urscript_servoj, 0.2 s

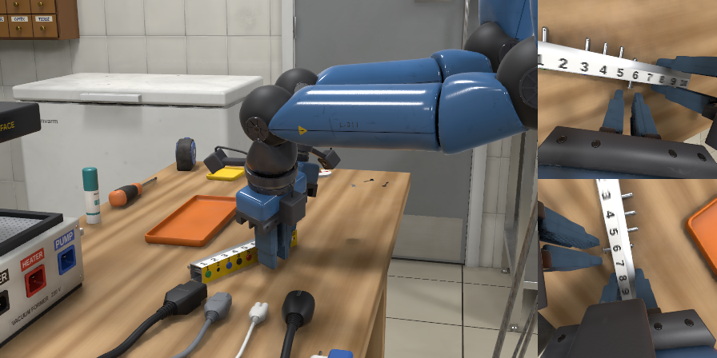R joints -20 3 85 9 -76 -39, 460 -43 19, 14 22 -97, 84 -54 0, 25. L joints -18 4 82 18 -79 165, 450 25 22, 4 -32 -94, -52 -82 26, 16. Torso joints 783. Camera 305 908 372, 16 -95 -26, -99 -17 -1
servoj([-0.3418, 0.0491, 1.4756, 0.1655, -1.3191, -0.6861]) # right
rq_move(187) # right
servoj([-0.3155, 0.0766, 1.4360, 0.3061, -1.3740, 2.8795]) # left
rq_move(212) # left
set_torso([0.783])

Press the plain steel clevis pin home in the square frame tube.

rq_move(255) # right
servoj([-0.3155, 0.0772, 1.4343, 0.3061, -1.3725, 2.8792]) # left
rq_move(255) # left
